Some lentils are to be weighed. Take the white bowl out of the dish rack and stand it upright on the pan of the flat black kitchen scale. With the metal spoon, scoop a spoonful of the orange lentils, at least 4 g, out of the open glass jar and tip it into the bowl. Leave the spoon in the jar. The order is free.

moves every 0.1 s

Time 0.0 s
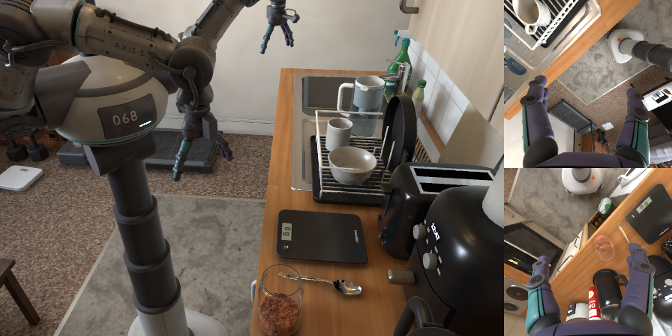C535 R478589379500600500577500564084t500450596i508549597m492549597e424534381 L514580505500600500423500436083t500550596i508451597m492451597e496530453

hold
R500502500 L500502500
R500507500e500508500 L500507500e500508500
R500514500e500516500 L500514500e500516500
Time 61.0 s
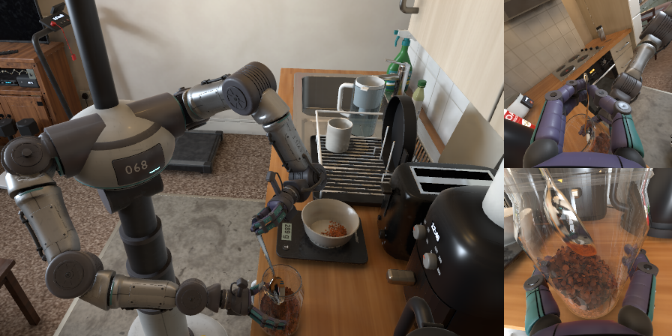C535 R512663363599517502502500400080t500453596i508545597m492544597e415643365 L500624376437509423438554557000t500505595i508495596m492497597e496576425

L501517499501500501500
L501516499
L501514499
L500511499
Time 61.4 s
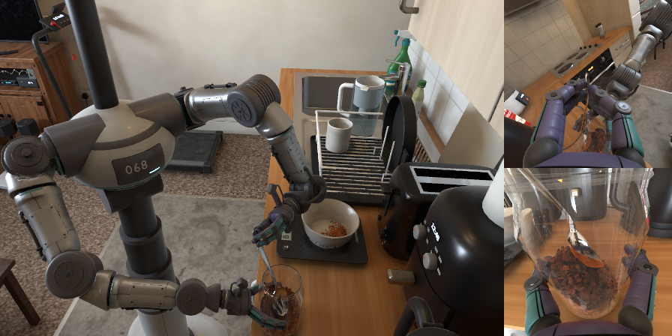C535 R512663363599517502502500400080t500453596i508545597m492544597e415643365 L501631375437509423438553557000t500505595i508496596m492496597e499581423

L500508500
L500506500
L500504500i500513492m500515491
L500502500
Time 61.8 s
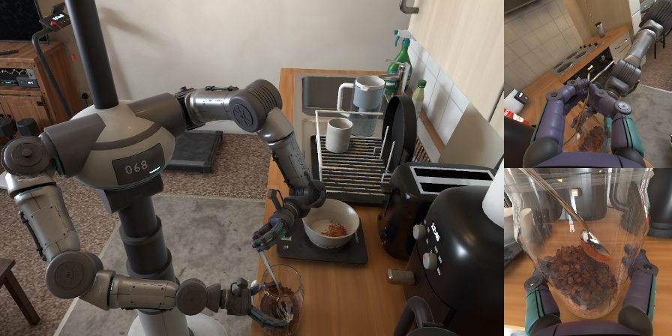C535 R512663363599517502502500400080t500453596i508545597m492544597e415643365 L501633375437509423438553557000t500505595i508496596m492496597e499584423

hold
hold
L500500500
L501501499
L502502498
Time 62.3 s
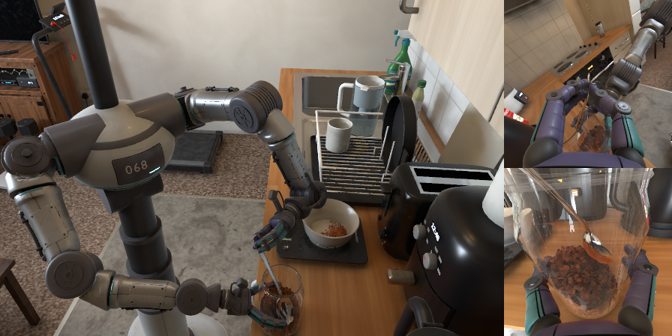C535 R512663363599517502502500400080t500453596i508545597m492544597e415643365 L502634375437509423438554557000t500505596i508496596m492496597e500585423

L502502497
L502502497
hold
hold
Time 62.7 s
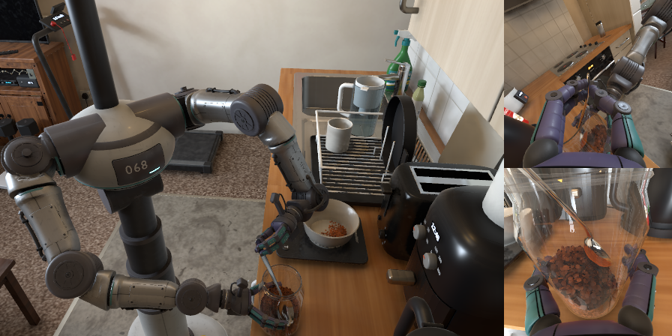C535 R512663363599517502502500400080t500453596i508545597m492544597e415643365 L502635374437509423438553557000t500505596i508496596m492496597e500586422

L500500500
Lt500484490i500513493
hold
hold
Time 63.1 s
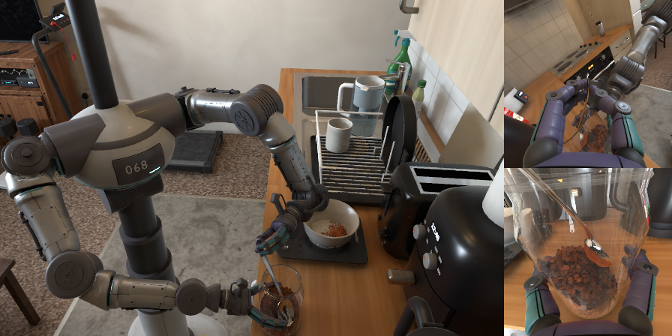C535 R512663363599517502502500400080t500453596i508545597m492544597e415643365 L503635374437509423438553557000t500505595i508496596m492496597e500586422

R500500501t500525503i500479502m500479502 Lt500490495i500508496m500510495
Rt500504501i500496501m500497501 Lt500498499i500502499m500502499
Rt500499500i500500501m500501500 Lt500501500i500499500m500499500
Ri500500501
